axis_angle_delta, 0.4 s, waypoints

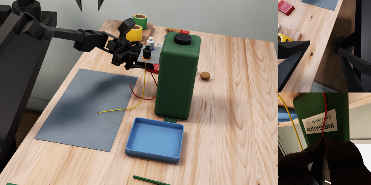R 590 -182 123, 82 -56 -15, 55 83 -7, 0. L 362 255 141, 11 -59 -80, -98 6 -17, 66. Camera 474 -1377 743, 6 85 -52, 100 -2 8

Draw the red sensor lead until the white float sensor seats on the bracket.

right position: -0.4 0.0 -0.2; rotation: -0.46 0.89 0.03 6.9; gripper: 3.3
left position: 0.0 0.0 0.0; rotation: 0.67 -0.49 0.55 0.1
